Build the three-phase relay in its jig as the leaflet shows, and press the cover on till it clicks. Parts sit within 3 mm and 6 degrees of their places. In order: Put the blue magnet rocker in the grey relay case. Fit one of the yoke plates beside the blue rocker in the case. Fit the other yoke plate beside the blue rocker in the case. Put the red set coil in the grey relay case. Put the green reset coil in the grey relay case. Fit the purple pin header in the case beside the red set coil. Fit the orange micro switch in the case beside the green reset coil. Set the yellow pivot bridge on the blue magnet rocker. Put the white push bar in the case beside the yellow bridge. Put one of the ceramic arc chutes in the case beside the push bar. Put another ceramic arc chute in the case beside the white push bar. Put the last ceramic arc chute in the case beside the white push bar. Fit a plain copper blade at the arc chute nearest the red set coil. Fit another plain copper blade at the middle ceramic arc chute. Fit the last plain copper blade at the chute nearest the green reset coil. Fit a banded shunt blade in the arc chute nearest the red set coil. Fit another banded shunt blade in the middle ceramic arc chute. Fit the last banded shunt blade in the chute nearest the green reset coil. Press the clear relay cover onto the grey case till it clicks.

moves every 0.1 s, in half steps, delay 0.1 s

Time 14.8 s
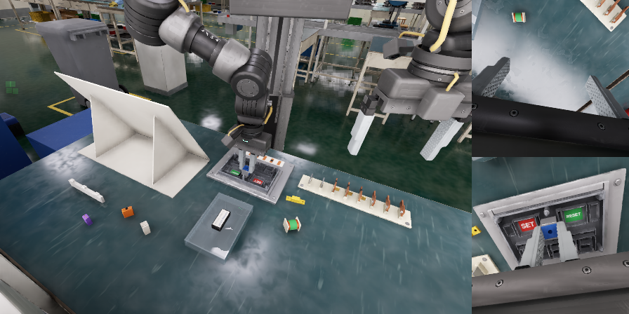C539 R509617380500600500412500547020e457517386 L563558328500600500600500493110e605469368

hold
R500504500
hold
hold
R500506500
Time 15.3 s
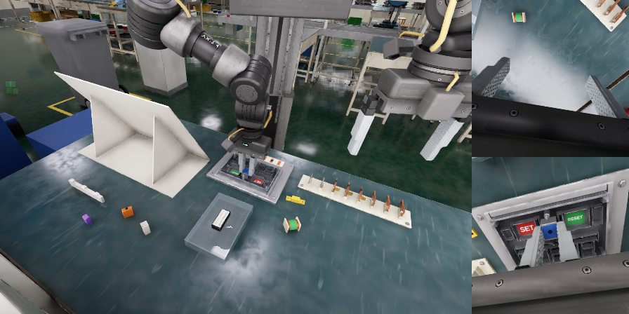C539 R509618380500600500412500547020e457518386 L563558328500600500600500493110e605469368

R500512500
hold
R500504500500500500510
R500500500500500500509
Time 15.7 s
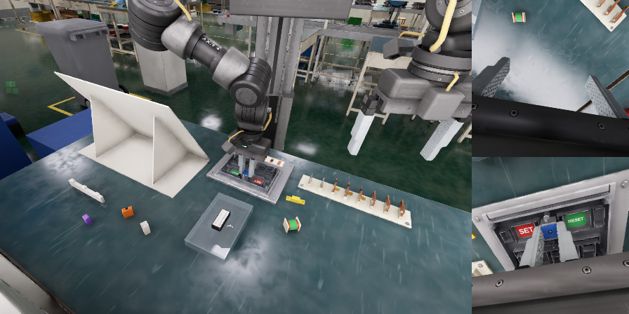C539 R509620380500600500412500547020e457519387 L563558328500600500600500493110e605469368

hold
hold
L501500502500502500500
R500490500 L501504509500508500500
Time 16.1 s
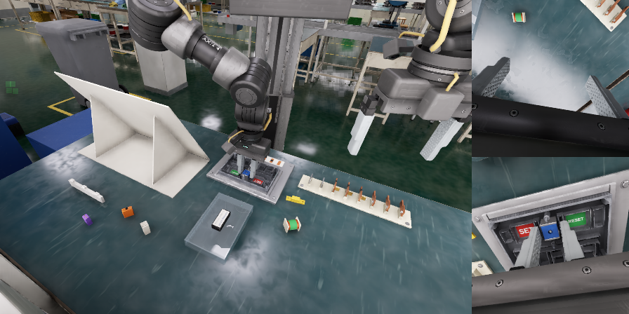C539 R509620380500600500412500547029e457519387 L563558328500600500600500493110e605469368

R499476503 L504510517500518500492
R499458506500506500500e490472490 L506520533500538500500
R494448516500512500503e483468490 L510530546500556500487
R483458549500518500500e470482499 L512536560500570500500
